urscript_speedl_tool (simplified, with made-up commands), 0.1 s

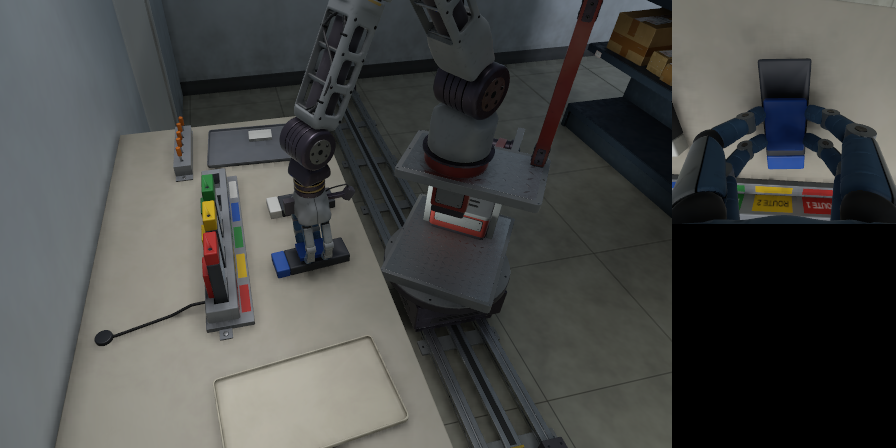R -48 701 722, 0 100 -1, 33 -1 -94, 41, tips 18 -27 146, 18 30 146, -18 30 146, -18 -28 146. Base. Camera 744, 0 66 75, 100 0 0

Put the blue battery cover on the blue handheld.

speedl(in_tool([0.002, 0.004, 0.010, 0.00, 0.00, 0.00]), a=5)
rq_move(202)
set_thumb([0.000, 0.000, 0.000])
set_index([0.000, 0.000, 0.000])
set_middle([0.000, 0.000, 0.000])
set_ring([0.000, 0.000, 0.000])
set_base([0.000, 0.000, 0.00])
